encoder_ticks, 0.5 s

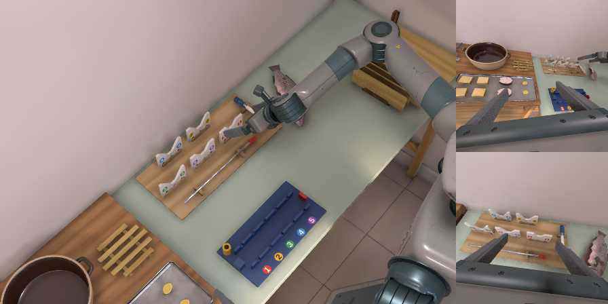R joints 87 37 -99 110 -137 75 92, 727 -173 182, 65 -5 -76, -15 -99 -6, 128. L joints -10 53 48 136 -93 85 22, 456 444 310, 71 -37 -60, -19 -92 35, 128. Torso joints 762. Base. Camera 158 713 1619, 32 -45 -84, -84 -54 -3
3040,2469,927,3300,489,2905,3097,128,1931,2645,2597,3590,986,3019,2297,128,762,0,0,2048

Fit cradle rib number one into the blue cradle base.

3066,2459,850,3264,454,2888,3125,128,1933,2649,2598,3590,989,3020,2300,128,760,0,0,2048
